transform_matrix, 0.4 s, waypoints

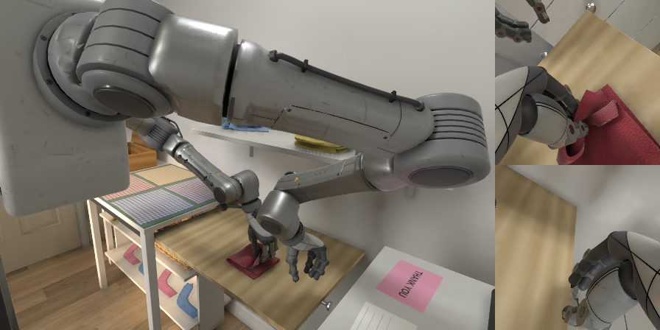R 497 -238 816, 0 0 -100, 97 -26 0, 30, tips 15 27 134, 25 73 135, 7 74 135, -11 74 131. L 534 -51 767, 14 21 -97, 4 98 22, 1, tips 19 -51 133, 24 -71 135, 5 -67 135, -12 -65 132. Base. Camera -69 -563 1299, 70 66 -29, 69 -72 2
right matrix: 0.259 0.966 0.002 0.497 0.966 -0.259 -0.001 -0.238 0.000 0.002 -1.000 0.816; gripper: 0.030; thumb: 0.015 0.027 0.134; index: 0.025 0.073 0.135; middle: 0.007 0.074 0.135; ring: -0.011 0.074 0.131
left matrix: -0.990 0.037 0.137 0.534 0.065 0.976 0.210 -0.051 -0.126 0.217 -0.968 0.767; gripper: 0.001; thumb: 0.019 -0.051 0.133; index: 0.024 -0.071 0.135; middle: 0.005 -0.067 0.135; ring: -0.012 -0.065 0.132
base: 0.000 0.000 0.000

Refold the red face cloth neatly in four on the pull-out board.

right matrix: 0.259 0.966 0.002 0.497 0.966 -0.259 -0.001 -0.238 0.000 0.003 -1.000 0.816; middle: 0.006 0.075 0.135
left matrix: -0.990 0.036 0.138 0.533 0.065 0.976 0.210 -0.054 -0.127 0.217 -0.968 0.767; gripper: 0.000; thumb: 0.020 -0.064 0.126; index: 0.024 -0.056 0.132; middle: 0.006 -0.060 0.133
